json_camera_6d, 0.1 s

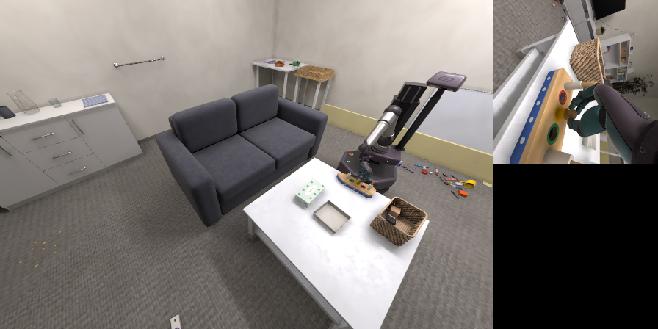R 853 113 1240, -45 82 36, 44 55 -71, 13, tips 15 32 124, 25 61 126, 6 60 125, -10 43 56, -22 42 51. Base. Camera 1475, -3 -74 -67
{"arm": {"position": [0.853, 0.113, 1.240], "rotation": [0.775, 0.164, 0.611, 0.440, 0.554, -0.707], "gripper": 0.013, "thumb": [0.015, 0.032, 0.124], "index": [0.025, 0.061, 0.126], "middle": [0.006, 0.060, 0.125], "ring": [-0.010, 0.043, 0.056], "little": [-0.022, 0.042, 0.051]}, "base": [0.000, 0.000, 0.000]}

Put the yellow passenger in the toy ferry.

{"arm": {"position": [0.854, 0.117, 1.244], "rotation": [0.774, 0.164, 0.611, 0.440, 0.554, -0.707], "gripper": 0.001, "thumb": [0.017, 0.046, 0.120], "index": [0.022, 0.053, 0.123], "middle": [0.006, 0.055, 0.123], "ring": [-0.010, 0.043, 0.056], "little": [-0.022, 0.042, 0.051]}, "base": [0.000, 0.000, 0.000]}
